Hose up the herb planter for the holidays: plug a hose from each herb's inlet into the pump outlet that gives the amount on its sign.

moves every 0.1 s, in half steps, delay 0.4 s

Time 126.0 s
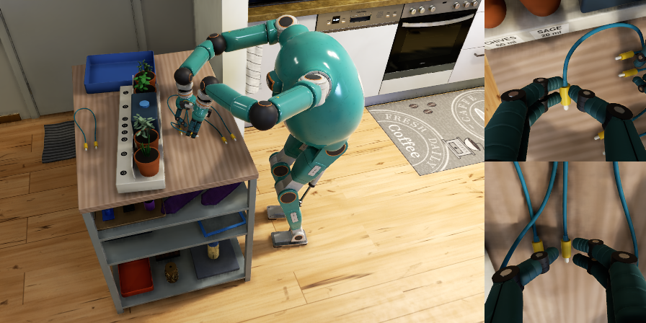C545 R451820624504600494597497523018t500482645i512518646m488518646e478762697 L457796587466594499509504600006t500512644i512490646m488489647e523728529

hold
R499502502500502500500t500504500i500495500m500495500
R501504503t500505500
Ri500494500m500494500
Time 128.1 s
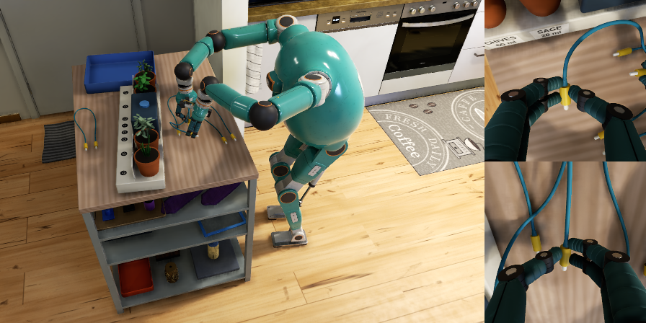C545 R452810623504600493598498522006t500488644i512511646m488511646e477758697 L457796587466594499509504599006t500512644i512490646m488489647e523728528

R499478497 L569516495489548479500
L569516495490550478500
L570516494492552479500
R500504500 L569516495495552478500
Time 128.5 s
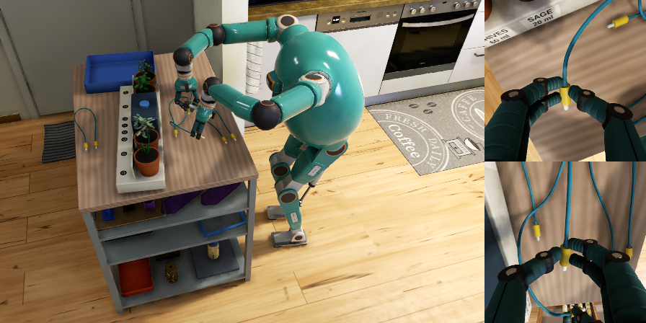C545 R452794623504600494598498522006t500488644i512511646m488511646e476750696 L465798586473596500528508596006t500512644i512490646m488489647e525727527

R501516494 L569516495497552479500
R503532488500498500500 L569516495498552480500e516498489
R507552481500494500500 L568516493499550478500e518498490
R509566475500494500500 L565514493501548479500e515500491
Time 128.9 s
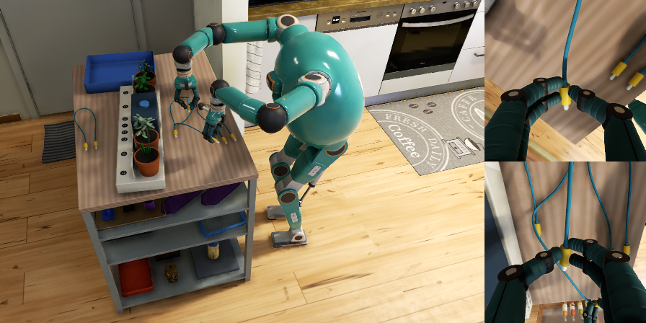C545 R452793622504600494598498522006t500488644i512511646m488511646e477748695 L480802585488599500562507578006t500512644i512490646m488489647e529728524

R508576472500494500500 L553512495503540483500
R508574472500492500500 L536508499503528488500
R506570478 L519506500501514494500
R505556484500496500500
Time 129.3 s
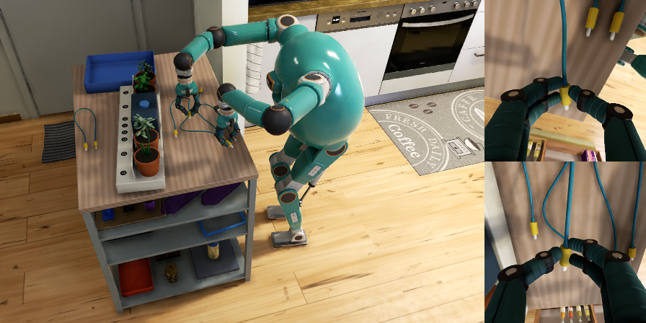C545 R453801619504600494597498525006t500488644i512511646m488511646e477752693 L495805583503600501587497549006t500512644i512490646m488489647e533728522

R503544492 L500500500
R502536497
R498524499
R500516500
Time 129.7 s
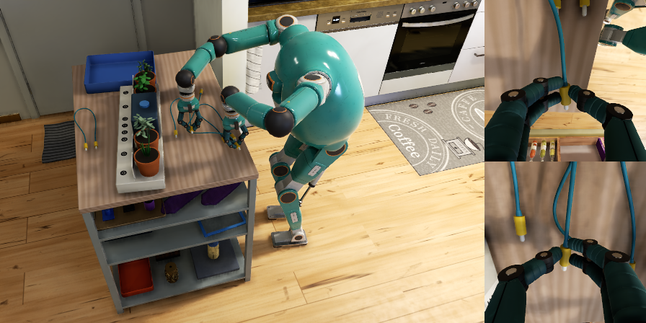C545 R455817614505600494596497529006t500488644i512511646m488511646e479761687 L502806583510599501594490533006t500512644i512490646m488489647e536728521

R500508500
hold
hold
hold
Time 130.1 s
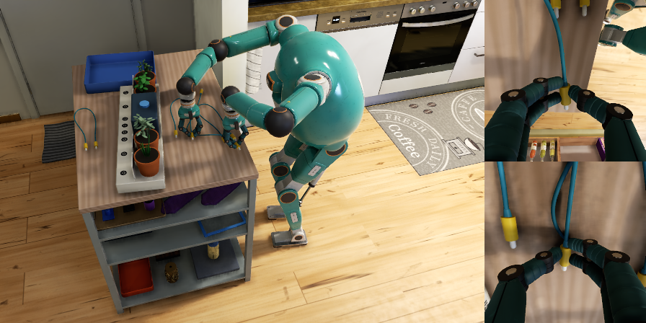C545 R455823613505600494596497529006t500488644i512511646m488511646e480764686 L502806583510599501594490533006t500512644i512490646m488489647e536728521

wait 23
Rt500527484i500478489m500477488
Rt500515492i500489495m500488494
Rt500498499i500503499m500503499
Rt500491501i500509500m500509500
Rt500490502i500510501m500510501
Ri500510502m500508501
Rt500497501i500505501m500503501
Rt500498500i500501500
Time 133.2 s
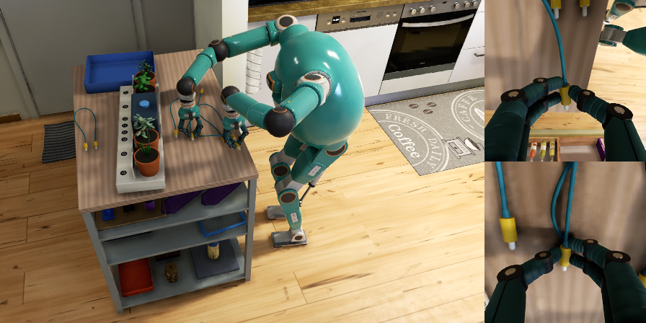C545 R455823613505600494596497529010t500486644i512512646m488513646e480764686 L502806583510599501594490533006t500512644i512490646m488489647e535728521

Ri500499500m500499500
hold
Ri500499500
hold
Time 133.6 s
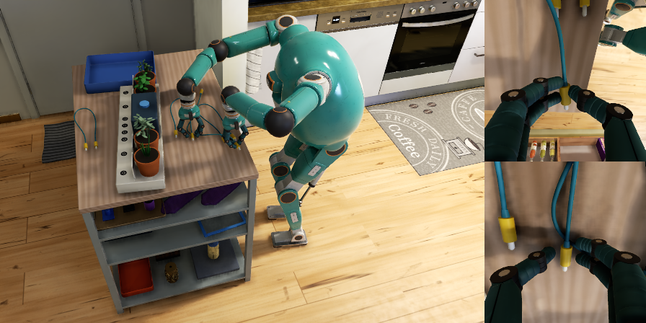C545 R455823613504600494596497529026t500479646i512522647m488521647e480764686 L502806583510599501594490533006t500512644i512490646m488489647e536728521

R500494500t500501500
R500482500
R499466502500502500500
R501454506500506500500e491470506
R502456513502516501500
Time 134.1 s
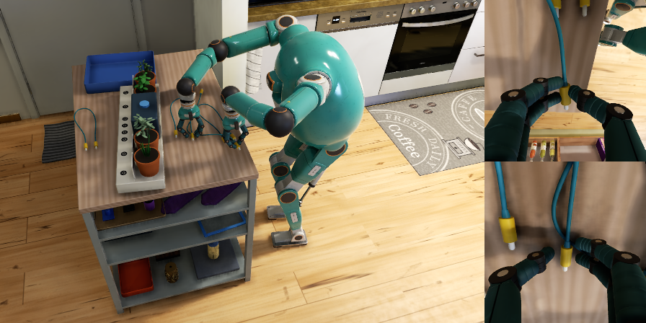C545 R455823613504600494596497529026t500478646i512521647m488521647e480764686 L502806583510599501594490533006t500512644i512490646m488489647e536728521

R502472527503534499500
R502488539504548498500
R503494544504554498500
R503496544506556499500
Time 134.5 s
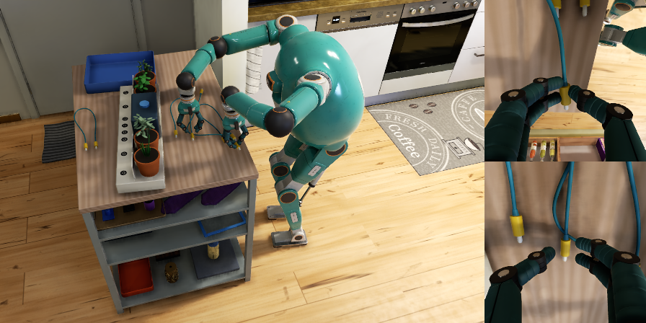C545 R455815614504600494597498526025t500479645i512521647m488521647e479760687 L502806583510599501594490533006t500512644i512490646m488489647e536728521

R503496544506558499500
R503496544504560498500
R504498547504558498500
R503498544506558499500
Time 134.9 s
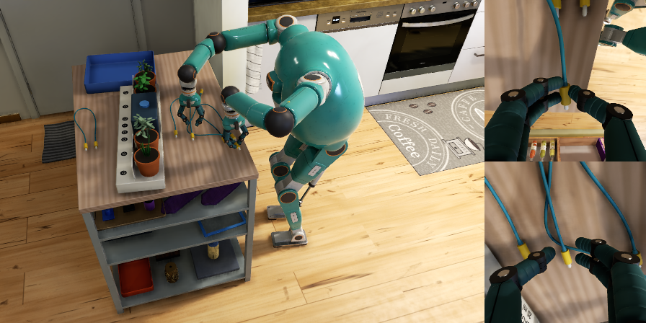C545 R455813622503600495600496491025t500479645i512521647m488521647e477759695 L502806583510599501594490533006t500512644i512490646m488489647e536729521

R503496544506558499500e499498539
R503496544503558499500e500496542
R502496546503558499500
R502496546504558500500
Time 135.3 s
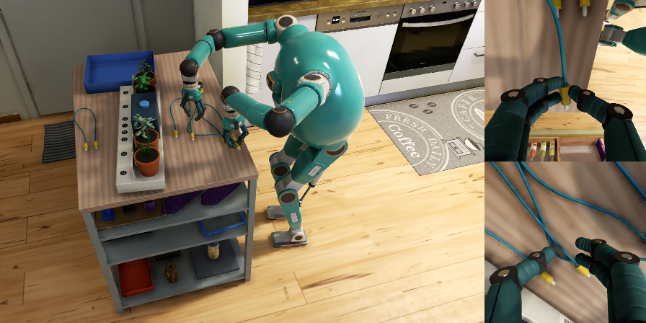C545 R456812632503600497587496450025t500479645i512521647m488521647e477761704 L502806583510599501594490533006t500512644i512490646m488489647e536729521

R505498545504558500500
R503496544504558500500
R503496544504558500500
R503496544503558502500
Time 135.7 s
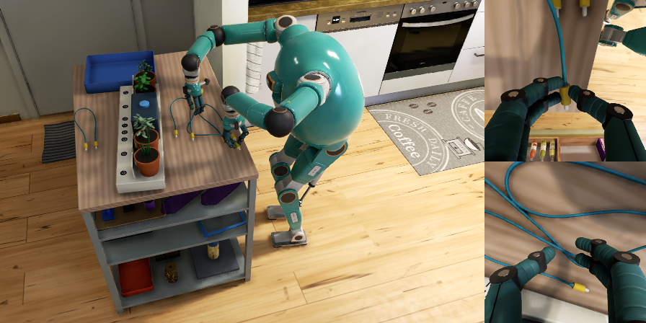C545 R457811642502600498558497418025t500479645i512521647m488521647e477761713 L502806583510599501594490533006t500512644i512490646m488489647e536728521

R503498544503558502500
R502496546502558501500
R502496546502558501500
R505496545503558502500
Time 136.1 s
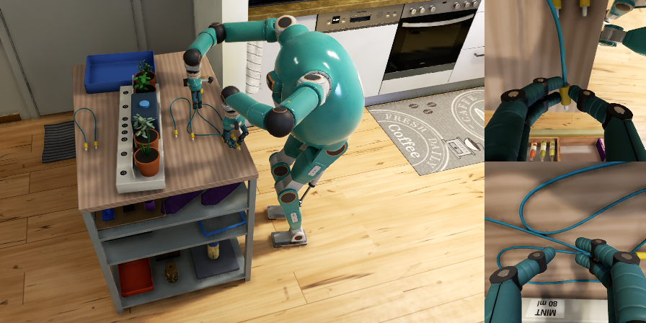C545 R457810651501600500518500402025t500479645i512521647m488521647e478761721 L502806583510599501594490533006t500512644i512490646m488489647e536728521

R503496544503558502500e509484539
R503496544503558502500e510470541
R503496544503558502500e512476541
R503496544502558504500e515488537
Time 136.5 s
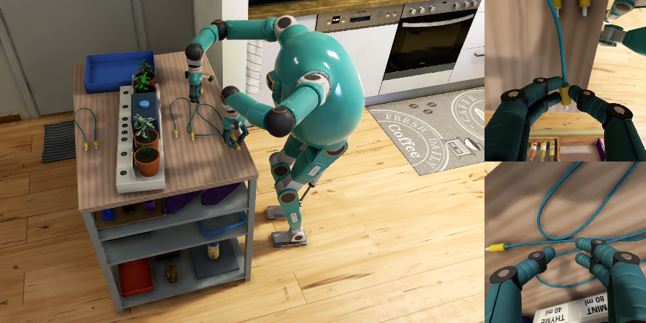C545 R458809661500600501476502403025t500479645i512521647m488521647e480762730 L502806583510599501594490533006t500512644i512490646m488489647e536728521

R503498544502558504500
R503496544502558504500
R505496545501558503500
R504496547501558503500
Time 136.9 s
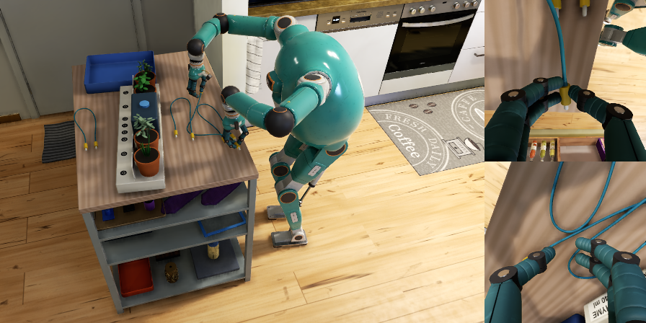C545 R459809671500600504437503422025t500479645i512521647m488521647e482758738 L502806583510599501594490533006t500512644i512490646m488489647e536728521

R502496546502558504500
R503498544502558504500
R503496544502558504500
R504496540502550504500
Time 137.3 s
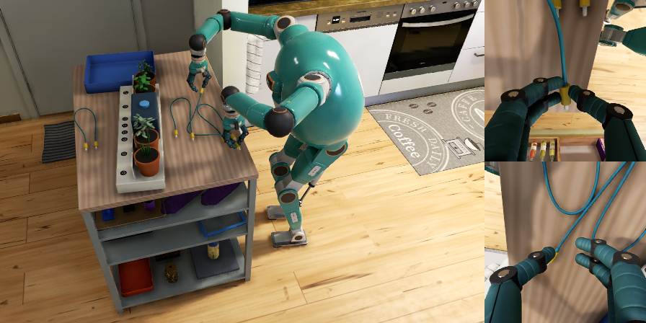C545 R459808680499600505410501456025t500479645i512521647m488521647e486757746 L502806583510599501594490533006t500512644i512490646m488489647e536729521

R501498529502538504500
R501500517501524503500
R500500507
hold
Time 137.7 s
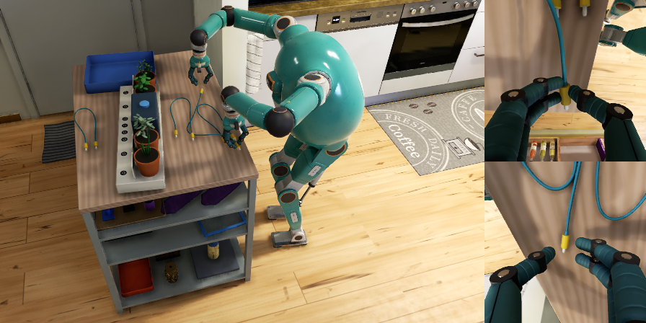C545 R460807690499600506400499497025t500479645i512521647m488521647e491756754 L502806583510599501594490533006t500512644i512490646m488489647e536729521

hold
R499522494500498500500t500502499i500498499m500498499
R496546491500496500500t500506498i500495498m500494498
R497562493t500503499i500497499m500497499
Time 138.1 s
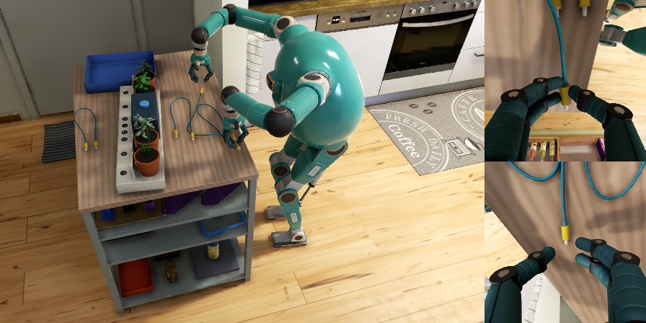C545 R460807693498600507401498511025t500479645i512521647m488521647e493755757 L502806583510599501594490533006t500512644i512490646m488489647e536728521

R498562496500496500500t500506498i500495499m500495499e500524496
R498550499t500498501i500501501m500502501e501516498
R500532500
R500518500
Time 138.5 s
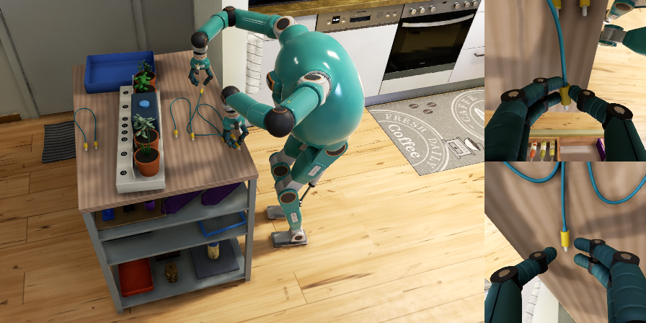C545 R460813692498600507400498510019t500482644i512518646m488517646e492758756 L502806583510599501594490533006t500512644i512490646m488489647e536729521

R500510500t500498501
R499506502
hold
R500500500
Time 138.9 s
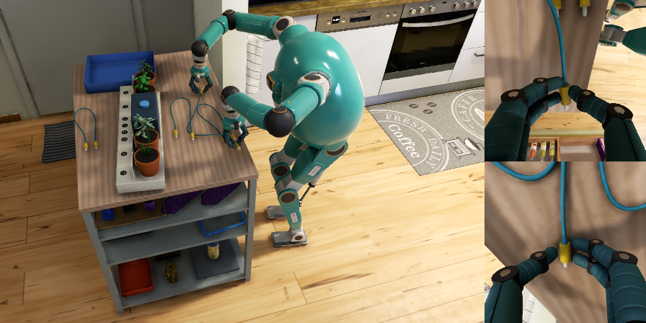C545 R460822692498600507400498508019t500481645i512518646m488518646e493762756 L502806583510599501594490533006t500512644i512490646m488489647e535729521

hold
Rt500504500i500496500m500496500
R501502498500502500500t500505500m500495500
R501504498t500505500i500495500
Rt500505500i500495500m500495500
Rt500505500i500495500m500495500
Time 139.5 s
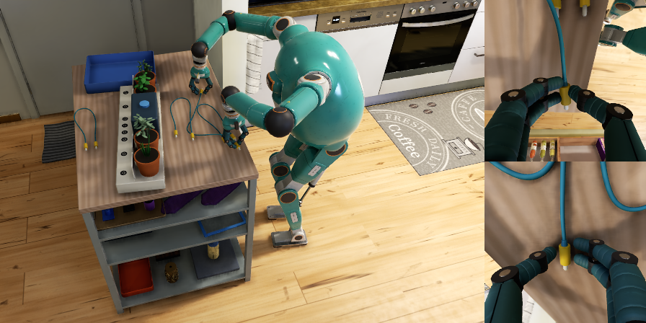C545 R459823692498600507400498508021t500480645i512518646m488518646e493763756 L502806583510599501594490533006t500512644i512490646m488489647e536729521

R500504500t500501500i500495500m500499500
Rt500507497i500496498m500495498
Rt500519491i500487494m500486494
Rt500530483i500479489m500477489
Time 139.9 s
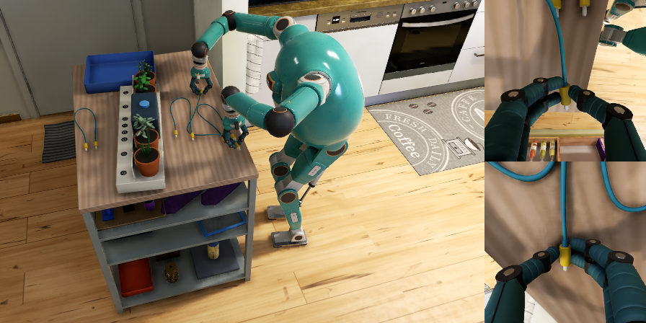C545 R460823692498600507400498509012t500485646i512514647m488514647e493763756 L502806583510599501594490533006t500512644i512490646m488489647e536729521

Rt500531481i500476488m500475487
R500500500
R500488500i500476488
R501472503
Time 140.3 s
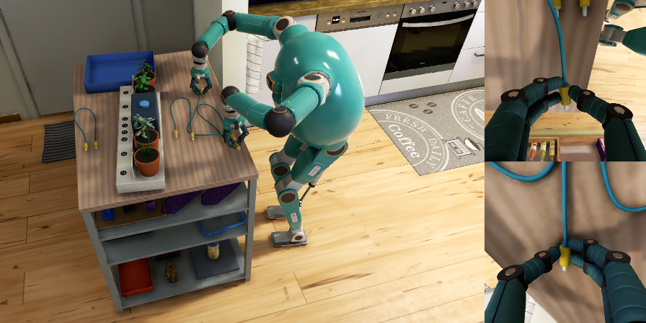C545 R460824692498600507400498509008t500487645i512511646m488512646e493763756 L502807583510599501594490533006t500512644i512490646m488489647e535729521

R501450510
R502438520 L500496500
R502432539 L498478496500494507500
R502432553 L493454493500486514500
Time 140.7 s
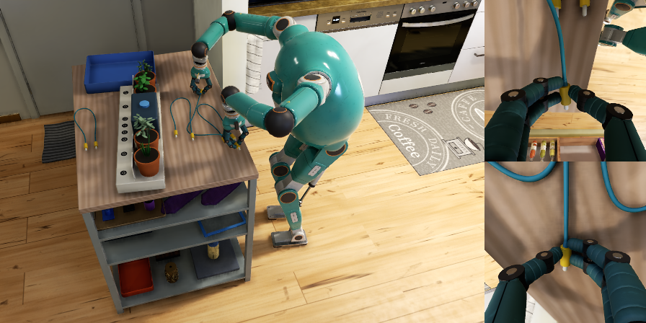C545 R460823691498600507400498509006t500489644i512511646m488512646e493763756 L502806583510599501594490533006t500512644i512490646m488489647e535729521

R502428553498504503500 L490424489501478522500
R502424542496512510500 L488404485504470528500
R502414515490524520500 L483396485507466530500
R501404491482534529500 L477398488509466531500
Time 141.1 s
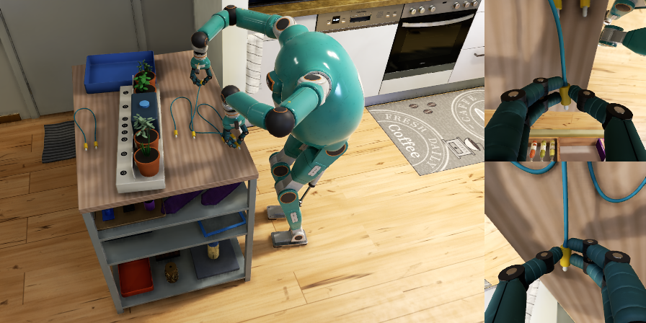C545 R460811696498600507400498509006t500489644i512511646m488512646e495756759 L502805582508600501593492535006t500512644i512490646m488489647e537728520

R499400478476538535500 L457414497511466532500
R497402475473540535500e527454517 L435432509512464533500e504482505
R485410467470540533500 L416444518517462534500
R470422460467540531500 L407450525520464536500
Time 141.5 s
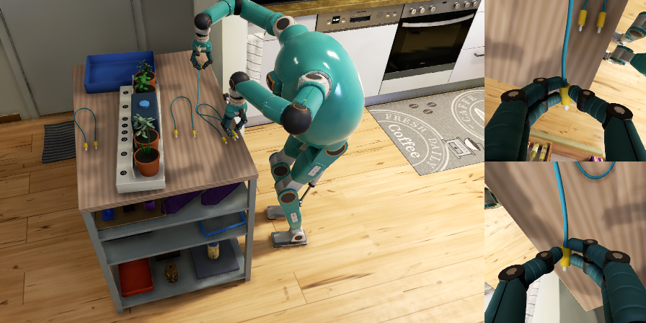C545 R460794704491600504402490518006t500489644i512511646m488512646e502747767 L498786580489599504584508553006t500512644i512490646m488489647e550722517

R455438451463538529500 L404456525522464537500
R444446446462536528500 L404456525523466538500
R439452443459536529500 L404454525526468537500
R437454442457534528500 L404454525529468537500
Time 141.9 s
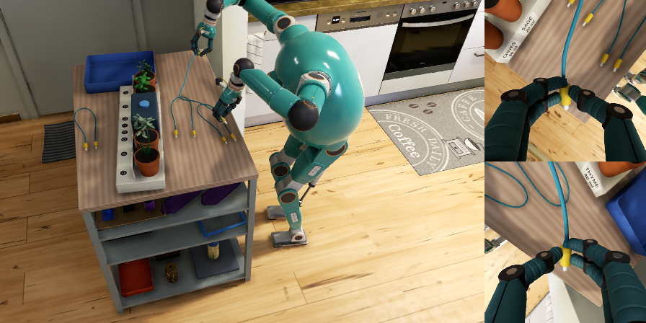C545 R458773698465593491417474549006t500489644i512511646m488512646e507738770 L485769581463593507563520575006t500512644i512490646m488489647e552719517

R437456442455532526500 L404456525530470535500e455500519
R440458444455528524500 L410460524531474533500e460498520
R453464454461522521500 L429468520525482527500e467504515
R466474467472514515500 L452478513519488519500
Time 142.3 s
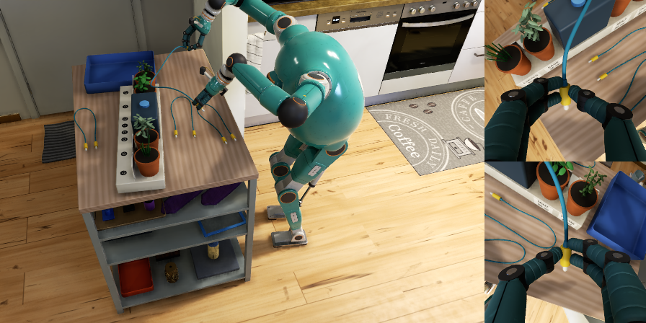C545 R445759685440577478443479579006t500489644i512511646m488512646e500740765 L461758588436576510534517593006t500512644i512490646m488489647e541719521

R483488482486508508500 L476490504510494511500
R493496496495502504500
R500498500499500502500
L502500501
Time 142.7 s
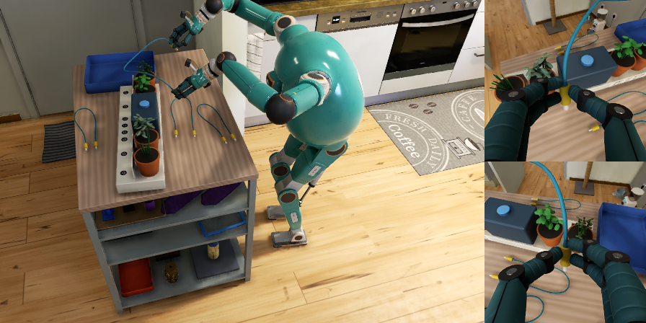C545 R433750674425559470460497592006t500489644i512511646m488512646e494744759 L444750593420559511516502599006t500512644i512490646m488489647e534719525

hold
hold
hold
hold
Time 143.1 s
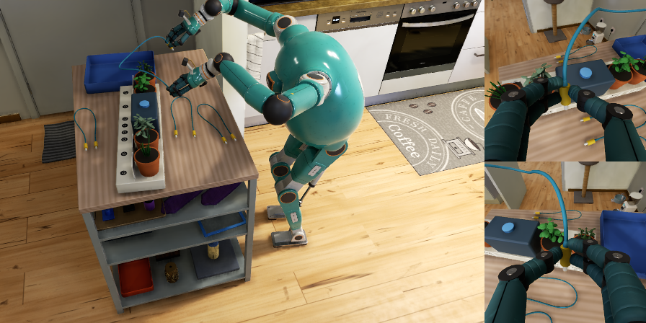C545 R432749673423556469462500593006t500489644i512511646m488512646e494745759 L442749593418556512514500599006t500512644i512490646m488489647e534720525

hold
hold
hold
hold
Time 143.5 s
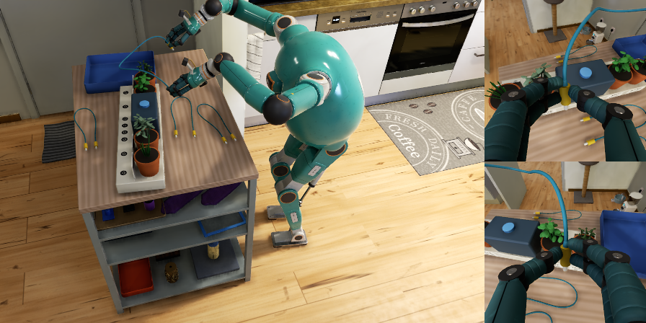C545 R432749673423556469462500593006t500489644i512511646m488512646e494745759 L442749593418556512514500599006t500512644i512490646m488489647e533720525

hold
B500500499
B498502496
B496504492
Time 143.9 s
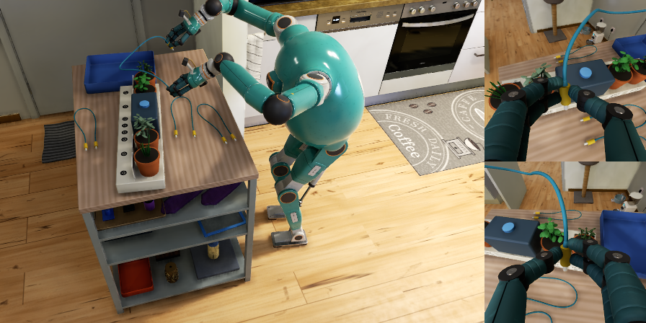C545 R432749673423556469462500593006t500489644i512511646m488512646e494744759 L442749593418556512514500599006t500512644i512490646m488489647e533720525

B493506487
B491508482
B488511477
B486513472
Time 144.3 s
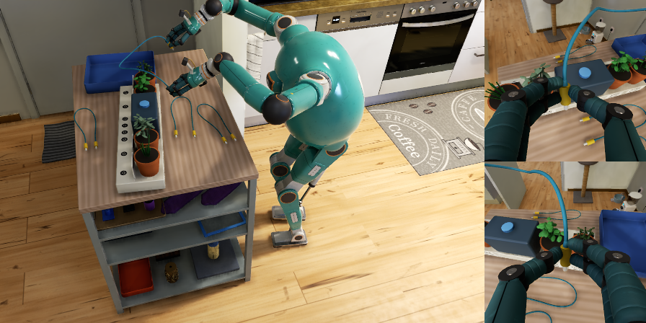C545 R433749674423556470463500593006t500489644i512511646m488512646e496745759 L442749594418556513515500599006t500512644i512490646m488489647e533720525

B484516467
B482518462
B480520458
B477522454
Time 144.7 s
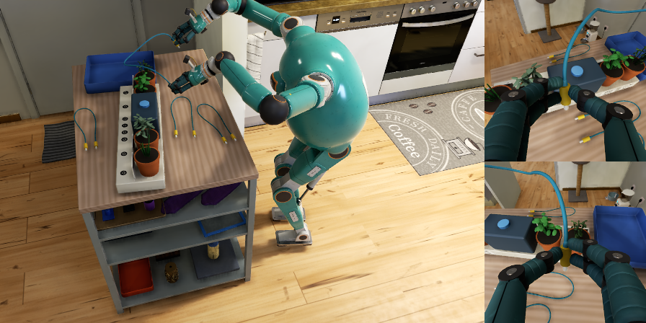C545 R438749679421556474468500595006t500489644i512511646m488512646e504744760 L443749599419556517520500598006t500512644i512490646m488489647e531720524

B475524450
B474526446
B472528442
B471530438
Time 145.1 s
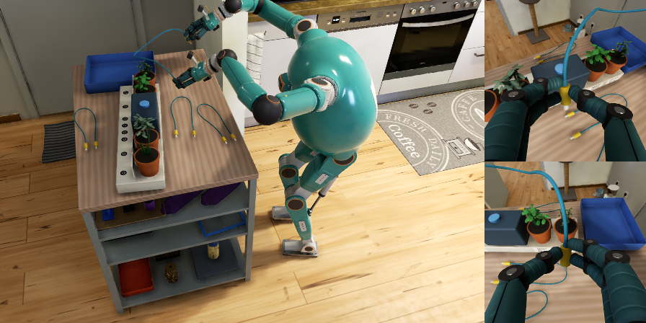C545 R452749688419556483480500598006t500489644i512511646m488512646e525745761 L447749608421556526532500595006t500512644i512490646m488489647e526720524

B469532434
B467533431
B466535429
B465537426
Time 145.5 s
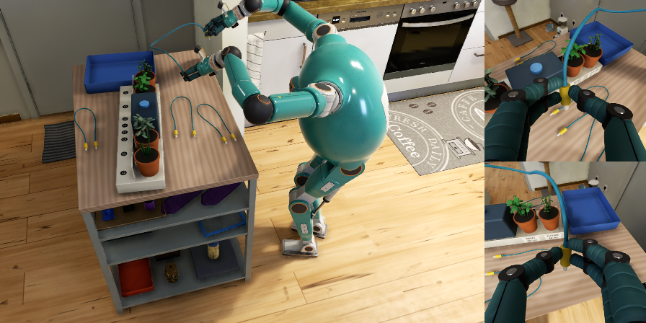C545 R475749700417556499498500600006t500489644i512511646m488512646e564745757 L455749622428556541549500587006t500512644i512490646m488489647e516720525

B464538423
B463539421
B462540419
B461541417
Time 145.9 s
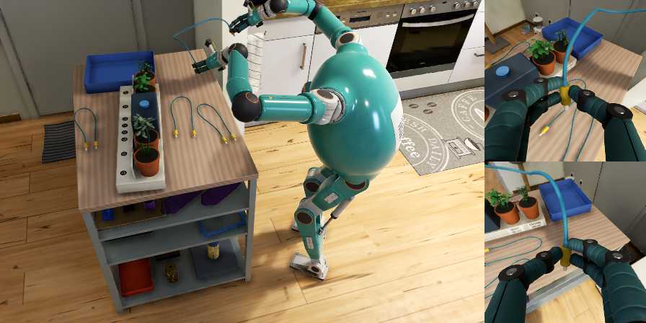C545 R500749707418556514517500599006t500489644i512511646m488512646e593745749 L466749634436556553564500577006t500512644i512490646m488489647e509720527

B460542415
B460542414
B459543413
B459543412
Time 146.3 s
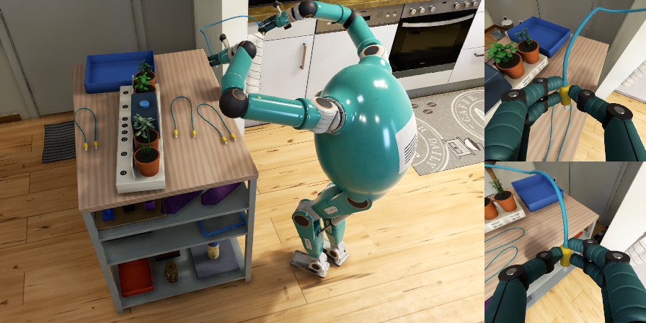C545 R533749709424556533540500592006t500489644i512511646m488512646e633745728 L483749647451556567581500559006t500512644i512490646m488489647e499720532

B459544412
B459544412
B459544412
B459543412
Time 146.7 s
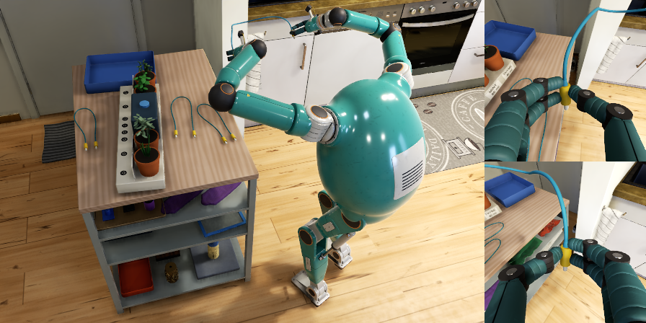C545 R568749703435556551562500579006t500489644i512511646m488512646e669745696 L504749655470556577593500537006t500512644i512490646m488489647e490720540

B459543413
B460542414
B461542416
B461541417
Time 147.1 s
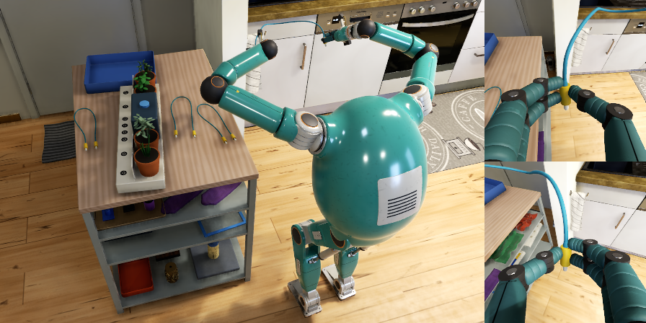C545 R601749687450556567580500560006t500489644i512511646m488512646e697745653 L526749657491556582599500511006t500512644i512490646m488489647e483720550

B462540419
B463539421
B464538423
B465536426
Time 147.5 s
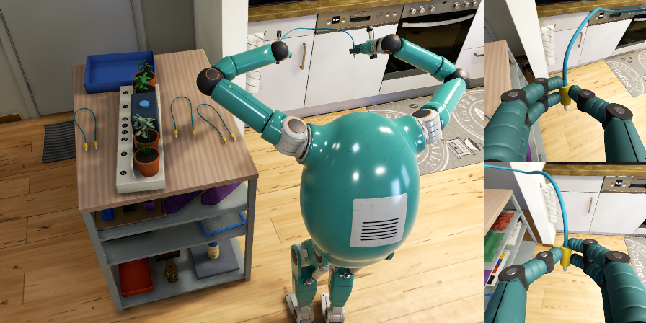C545 R628749664469556577593500537006t500489644i512511646m488512646e712745607 L548749654512556582599500486006t500512644i512490646m488489647e479720562

B466535429
B467533432
B469532434
B471530438
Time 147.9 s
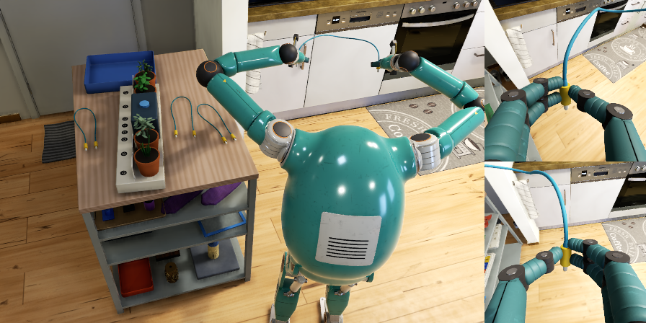C545 R646749637488556582599500515006t500489644i512511646m488512646e715745562 L567749647531556577593500463006t500512644i512490646m488489647e478720573

B472528442
B474526446
B476524450
B478521454
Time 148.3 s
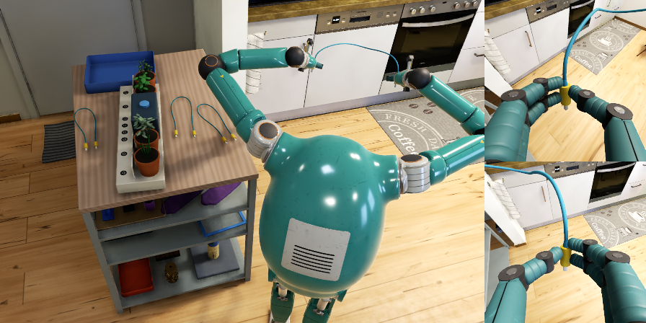C545 R657749612505556583600500494006t500489644i512511646m488512646e709745523 L581749637546556569583500445006t500512644i512490646m488489647e479720582

B480519459
B482517463
B484516468
B486513472
